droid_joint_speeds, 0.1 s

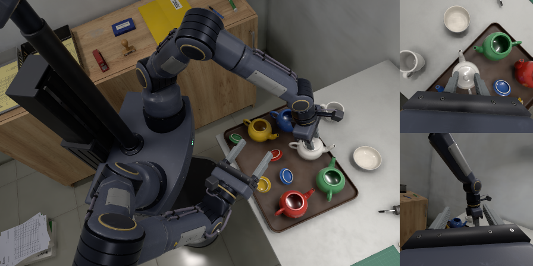R joints 20 30 11 134 -78 -69 168, 412 -44 248, 45 89 11, 84 -46 29, 78. L joints -40 53 -41 89 26 32 155, 584 86 89, 32 -9 -94, -30 -95 -1, 36. Torso joints 477. Camera 443 -362 941, -24 44 -87, 97 20 -16

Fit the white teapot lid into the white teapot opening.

[0.00, 0.00, 0.00, 0.00, 0.00, 0.00, 0.00, 0.29, -0.10, -0.12, -0.08, 0.06, -0.04, 0.08, 0.02, 0.67, 0.000]
